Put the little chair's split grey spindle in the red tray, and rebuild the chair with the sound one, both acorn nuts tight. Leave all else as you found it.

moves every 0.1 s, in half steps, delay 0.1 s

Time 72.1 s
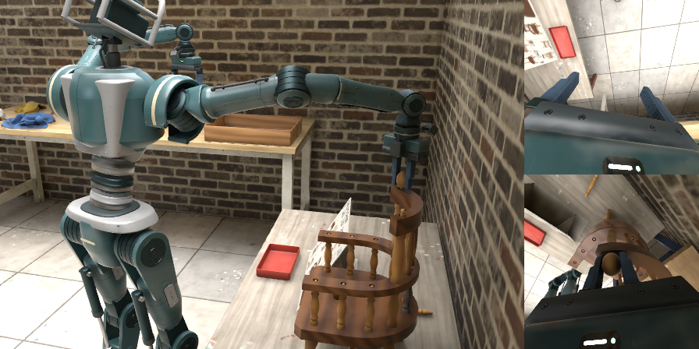C518 R590607564499600500578501437029e517540554 L427571727500600500417500556110e354528714

R500502503501374502500
R500502503501372502500
R498502504501374502500
R498502504501374502500
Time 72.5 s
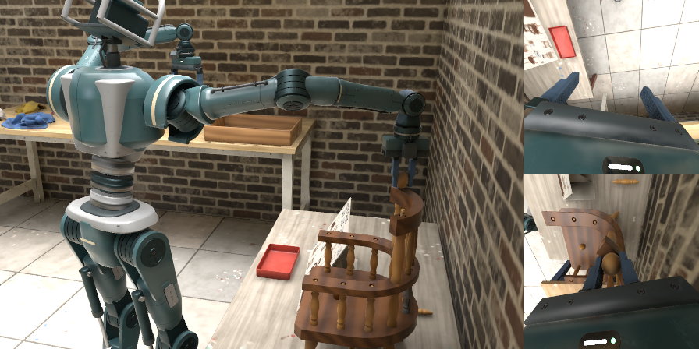C518 R590607564500600500599500512029e517541553 L427571727500600500417500556110e354528714

R498502504503376503500
R498502504503374503500
R498502504501382502500
R498502504501424502500
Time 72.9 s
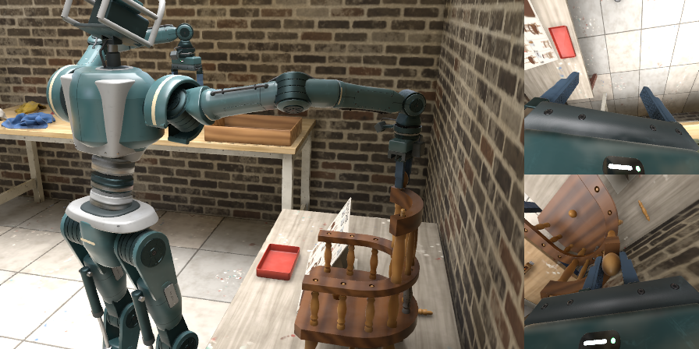C518 R590607564499600501545499590029e517543552 L427571727500600500417500556110e354528714

hold
R498502504500494500500
hold
hold
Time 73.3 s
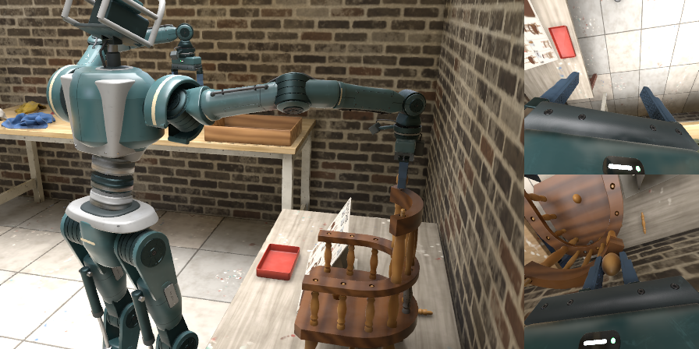C518 R590607564499600501532499595029e517543552 L427571727499600500417500556110e354528714

R500500500500500500500
hold
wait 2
R500502503500552500511
R498502504498602501500
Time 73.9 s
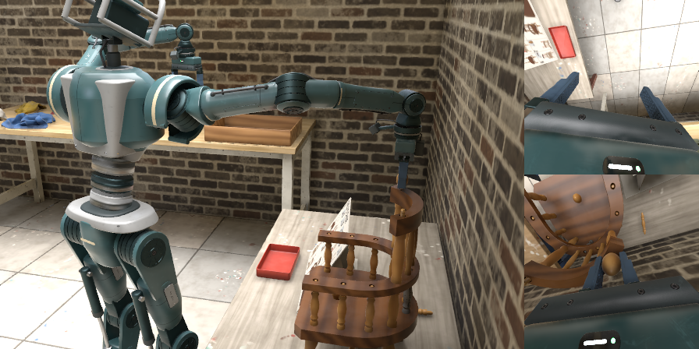C518 R590607564499600501534499594029e517543552 L427571727500600500417500556110e354528714

R498502501498626501500
R500500500500626500500
R500500500500624500500
R500500500499624498500
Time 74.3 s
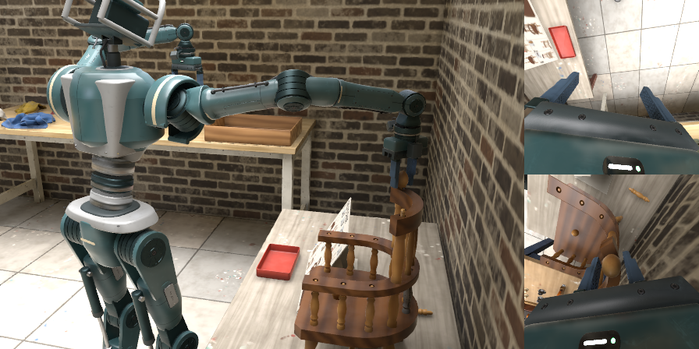C518 R590607565498600501597501522040e517541554 L427571727499600500417500556110e354528714

R499500498499624498500
R500500500500626500500
R502500499500626500500
R502500499499626498500
